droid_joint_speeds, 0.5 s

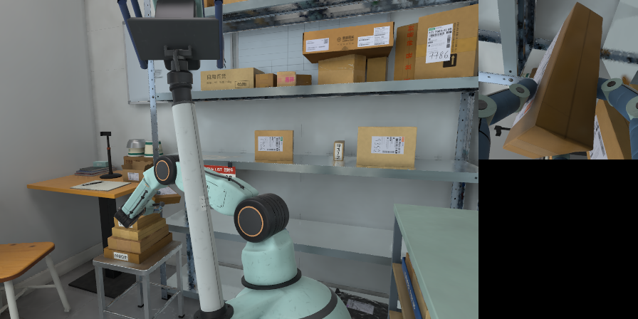R joints -20 56 66 -111 76 -22, 751 41 768, 70 -72 0, 26 26 -93, 55, tips 0 -31 151, 31 21 150, -31 22 150. Torso joints 49. Base. Camera -628 494 1169, 81 -56 -15, -57 -82 -2

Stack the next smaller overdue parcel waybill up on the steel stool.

[-0.06, 0.18, -0.09, -0.38, -0.27, -0.37, 0.72, 0.000, 0.000, 0.000, 0.000, 0.000, 0.000, 0.000, 0.000, 0.000, 0.000, 0.000, 0.000, 0.000]
